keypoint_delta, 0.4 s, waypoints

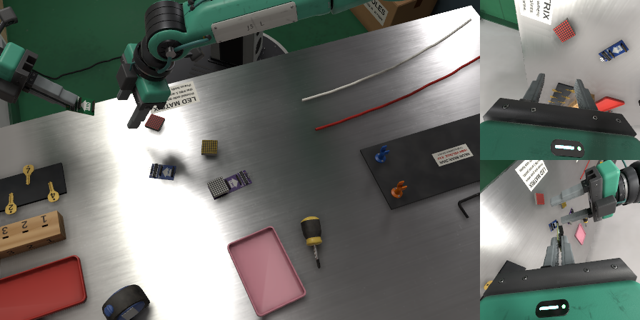R -304 653 471, 80 58 -14, 57 -82 -11, 6. L -209 706 489, -47 87 -10, 38 10 -92, 56. Camera 811, 0 88 47, 100 0 0

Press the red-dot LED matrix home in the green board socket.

R500500500503496500496506501 L492518539598511490531523437
